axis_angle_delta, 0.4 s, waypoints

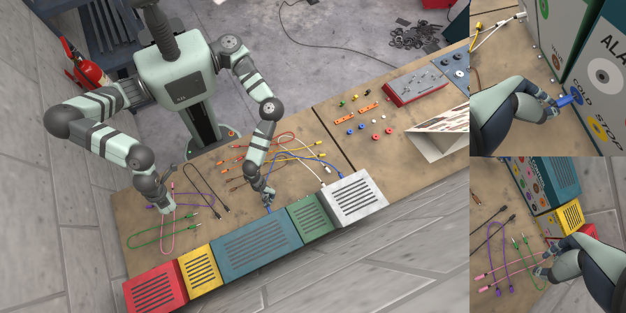R 492 -224 320, -40 -21 -89, 90 8 -42, 12, tips 13 22 105, 13 56 105, 5 37 62, -8 34 56. L 629 115 62, 59 -39 -70, -2 -88 47, 0, tips 12 -30 104, 13 -48 106, 5 -37 62, -8 -34 56. Base. Camera 732 -5 1092, -35 8 -93, 41 91 -8

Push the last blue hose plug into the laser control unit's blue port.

right position: 0.0 0.0 0.0; rotation: -0.93 0.37 0.07 0.1; gripper: 1.2; thumb: 0.0 0.0 0.0; index: 0.0 0.0 0.0; middle: 0.0 0.0 0.0; ring: 0.0 -0.1 0.0
left position: 1.1 -0.4 0.5; rotation: -0.19 -0.96 -0.19 0.1; thumb: 0.4 -2.5 -1.0; index: 0.5 2.3 -1.1; middle: 0.0 0.0 -0.4; ring: 0.0 0.0 -0.3
base: 0.0 0.0 0.0
